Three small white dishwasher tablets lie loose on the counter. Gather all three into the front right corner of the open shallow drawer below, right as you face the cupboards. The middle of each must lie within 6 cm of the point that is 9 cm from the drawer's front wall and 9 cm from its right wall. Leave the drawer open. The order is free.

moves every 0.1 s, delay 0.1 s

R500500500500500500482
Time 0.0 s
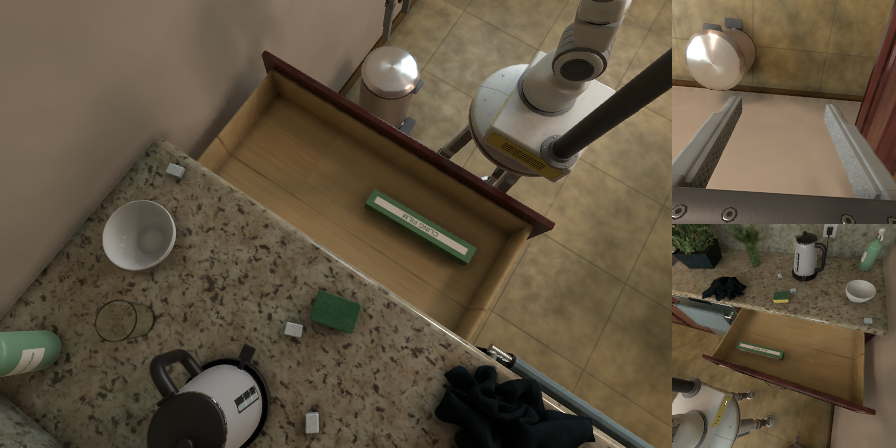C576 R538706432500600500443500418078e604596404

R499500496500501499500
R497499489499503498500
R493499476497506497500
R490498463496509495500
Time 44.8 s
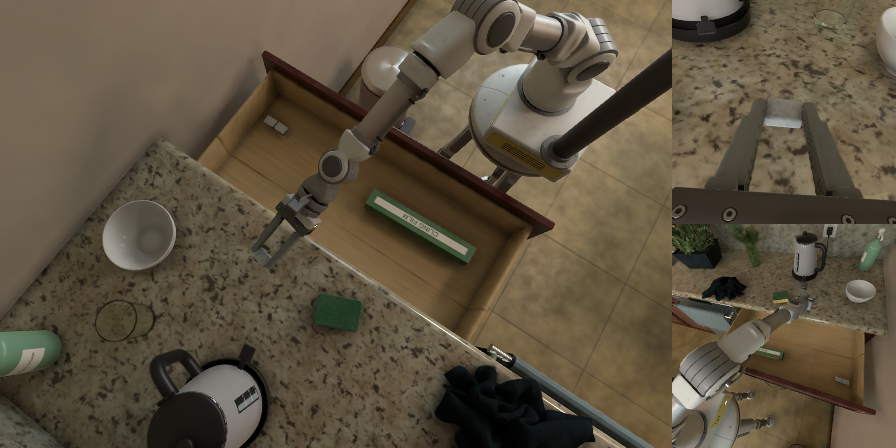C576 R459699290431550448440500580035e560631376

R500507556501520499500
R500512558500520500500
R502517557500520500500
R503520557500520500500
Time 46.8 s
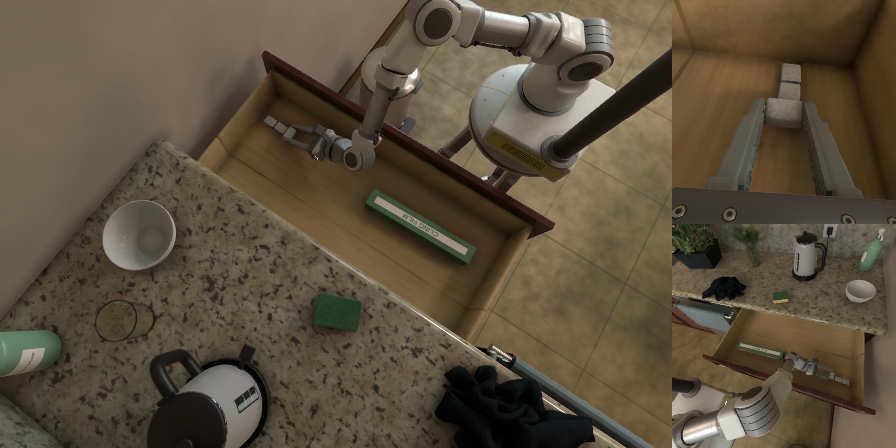C576 R466753382426543551556500583035e546661394

R499505502
hold
hold
hold
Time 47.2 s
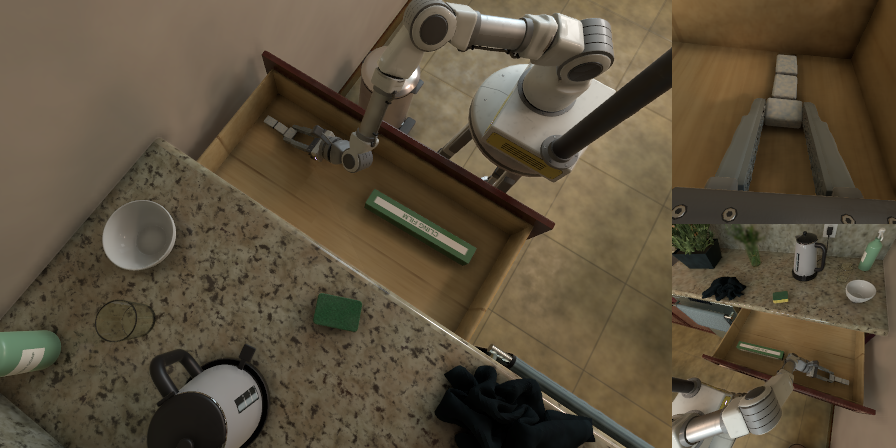C576 R466755383426544551557500582035e546662394

R500500500500500500513
hold
hold
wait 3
R501496499
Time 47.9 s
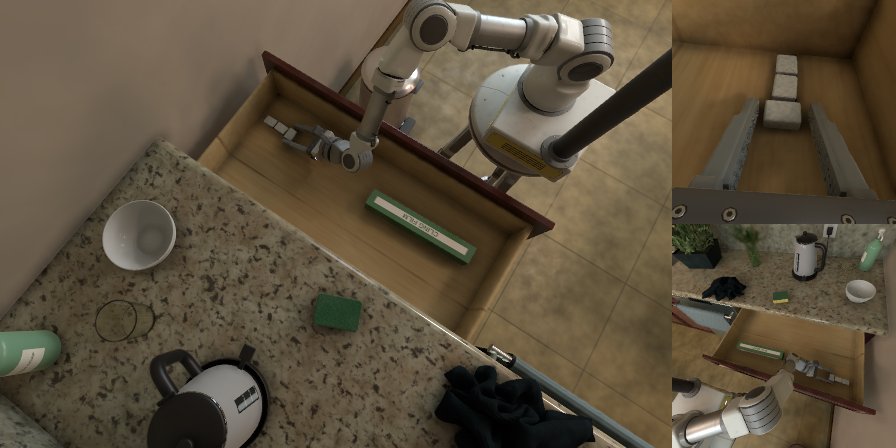C576 R466755383426544551557500582048e546662394

R502490499
R504478499
R505464500500501501500
R506452501501501501532
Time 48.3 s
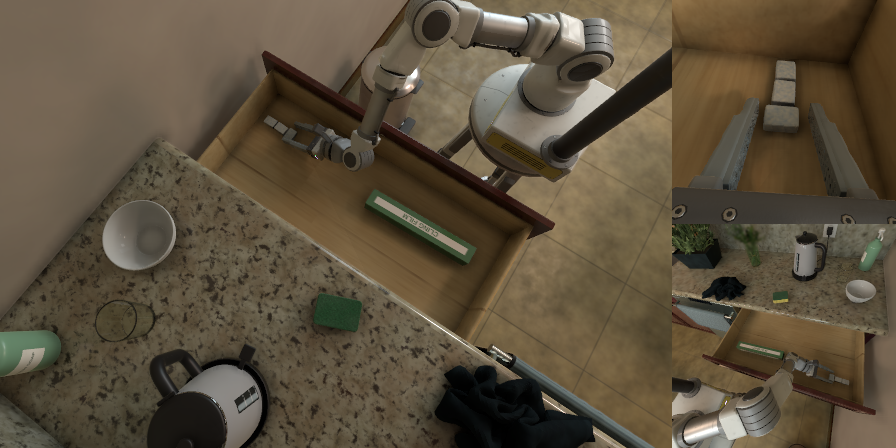C576 R467749382426544551557500582048e548655395

R507447502501501501500
R508447500
R510449494
R510457485500500499500
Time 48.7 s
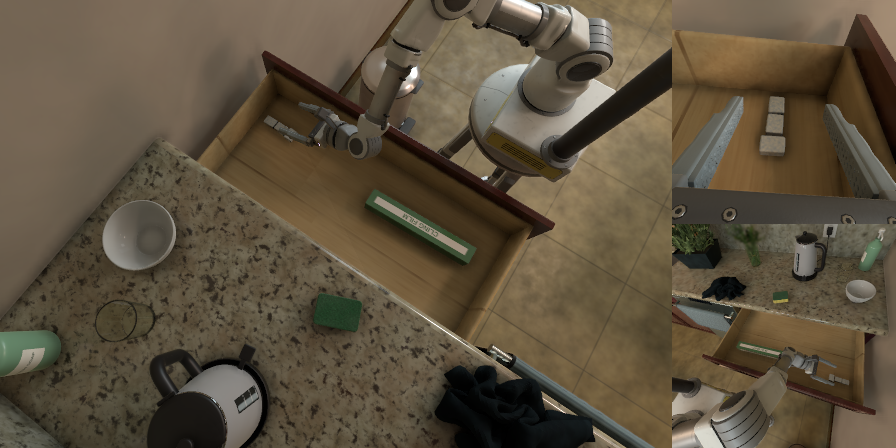C576 R471725382426542552558500582080e555639397

R508463477500499499500
R505473475
R504484479
R503492486499500500500
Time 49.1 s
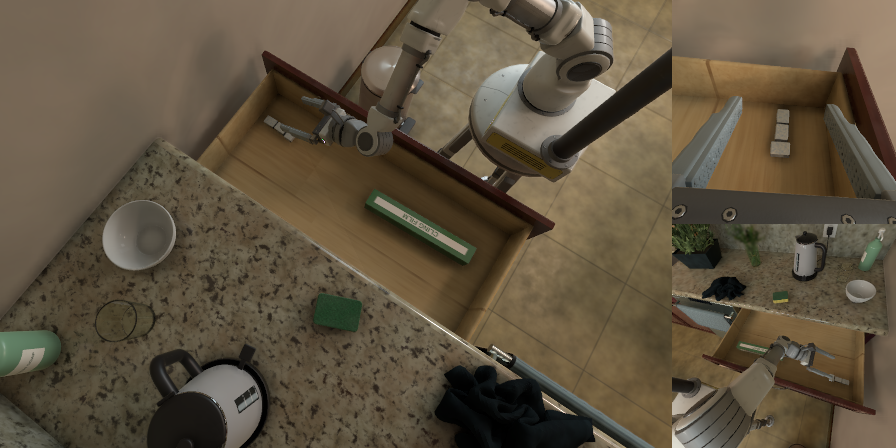C576 R473714374426543551557499582080e558632394

hold
hold
hold
hold
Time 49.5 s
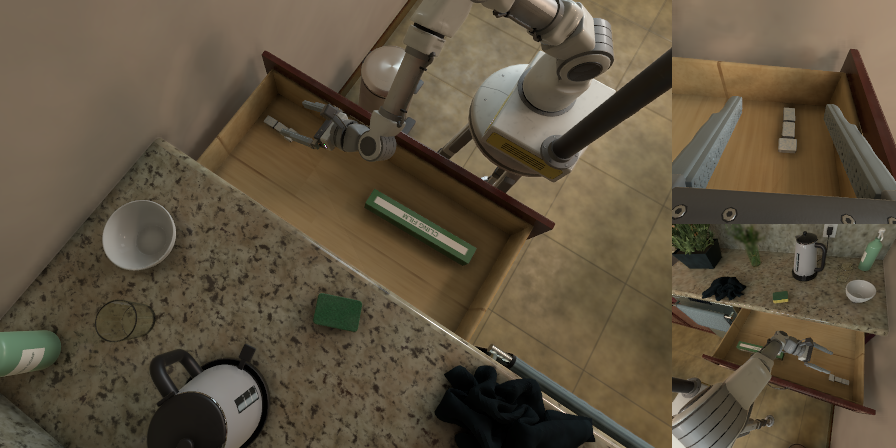C576 R474713371426544551557500582080e559631393

hold
hold
hold
hold
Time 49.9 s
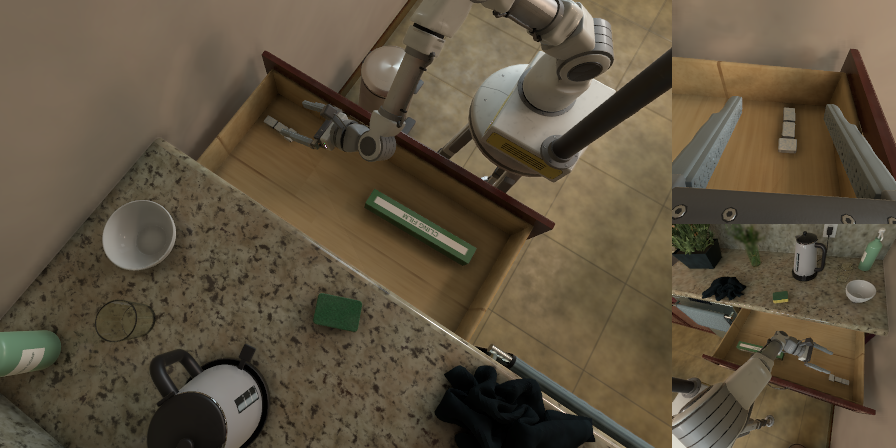C576 R474713371426544551557500582080e559631393

hold
hold
hold
hold
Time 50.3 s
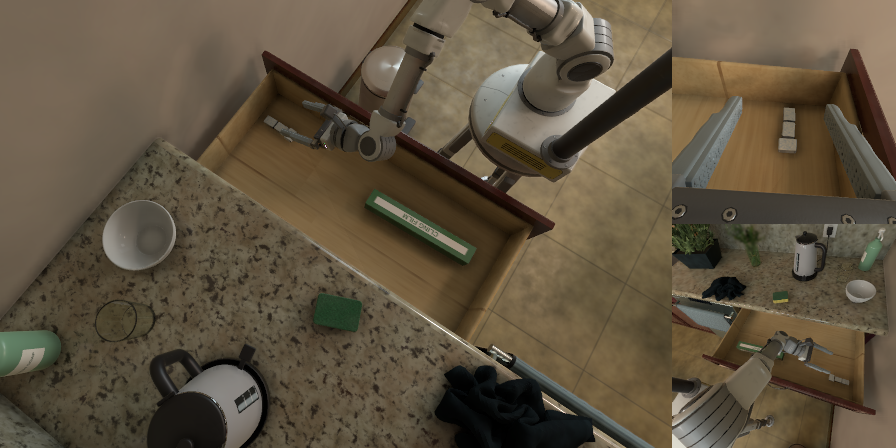C576 R474713371426544551557500582080e559631393

done
